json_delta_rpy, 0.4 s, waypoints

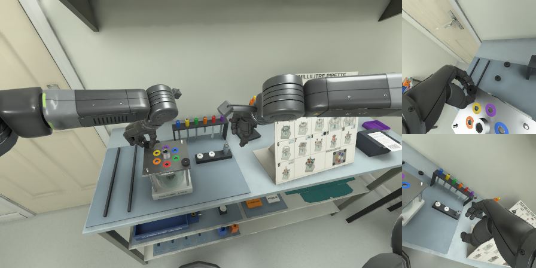R 415 -219 1053, 0 0 -100, 100 -9 0, 40, tips 15 19 124, 24 74 125, 7 74 125, -10 40 66, -21 39 60. L 500 77 999, 0 0 -100, -57 -82 0, 18, tips 14 -30 124, 25 -63 125, 6 -63 125, -10 -43 56, -22 -42 51. Base. Head -13 41. Camera 89 -20 1403, 71 -16 -68, -22 -98 1

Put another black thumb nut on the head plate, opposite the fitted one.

{"right": {"position": {"x": -0.1, "y": 0.2, "z": 0.1}, "thumb": {"thumb_x": 0.1, "thumb_y": -0.3, "thumb_z": 0.0}, "index": {"index_x": 0.0, "index_y": 0.1, "index_z": 0.0}, "middle": {"middle_x": 0.0, "middle_y": 0.1, "middle_z": 0.0}, "ring": {"ring_x": -0.1, "ring_y": -0.1, "ring_z": -0.2}, "little": {"little_x": 0.3, "little_y": 0.0, "little_z": 0.1}}, "left": {"position": {"x": -0.3, "y": 0.4, "z": -2.6}, "rotation": {"roll": 0.1, "pitch": 0.0, "yaw": -29.4}, "grip": 0.03, "thumb": {"thumb_x": 4.0, "thumb_y": -15.0, "thumb_z": -5.0}, "index": {"index_x": -2.5, "index_y": 10.7, "index_z": -2.7}, "middle": {"middle_x": -0.1, "middle_y": 2.8, "middle_z": -1.1}, "ring": {"ring_x": -0.1, "ring_y": -0.3, "ring_z": -0.2}, "little": {"little_x": 0.4, "little_y": 0.0, "little_z": 0.0}}, "base": {"forward": 0.1, "left": 0.1, "turn_left": 0.0}, "head": {"pan": 0.1, "tilt": 0.0}}
